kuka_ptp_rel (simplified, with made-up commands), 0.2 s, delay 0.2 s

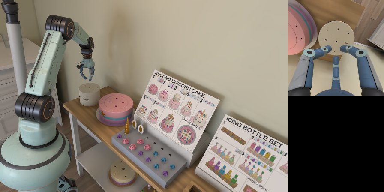R joints -56 34 88 -5 56 -39, 313 456 147, 0 -1 -100, -14 99 -1, 28, tips 0 -22 147, 19 10 146, -19 11 147. Torso joints 312. Base. Camera 58 -828 845, 41 74 -54, 90 -43 8

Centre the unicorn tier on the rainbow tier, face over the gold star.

GRIP(47.2)
SET_thumb({thumb_x 0.0, thumb_y -13.6, thumb_z 4.4})
SET_index({index_x 11.7, index_y 6.9, index_z 3.9})
SET_middle({middle_x -11.7, middle_y 6.7, middle_z 3.4})
